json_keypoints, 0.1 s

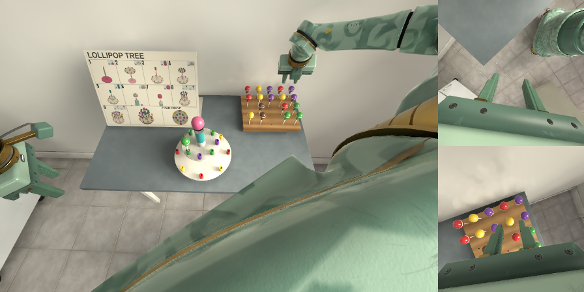R 422 -579 185, 20 -34 -92, -68 -72 12, 32. L 432 219 233, 0 0 -100, -100 -2 0, 48. Base. Head -33 60. Camera 102 -37 638, 42 -28 -86, -55 -83 0
{"right": {"points": [398.2, -538.2, 295.2, 439.2, -560.5, 181.7, 403.9, -598.0, 188.2]}, "left": {"points": [432.2, 219.6, 353.4, 398.2, 218.5, 233.5, 466.2, 219.9, 233.4]}, "base": [0.0, 0.0, 0.000], "head": [-0.583, 1.040]}

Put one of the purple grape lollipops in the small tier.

{"right": {"points": [395.6, -578.4, 251.4, 441.6, -602.7, 140.1, 408.2, -641.8, 147.0]}, "left": {"points": [432.4, 219.8, 353.3, 398.3, 218.7, 233.3, 466.2, 220.1, 233.2]}, "base": [0.0, -0.1, 0.000], "head": [-0.580, 1.041]}
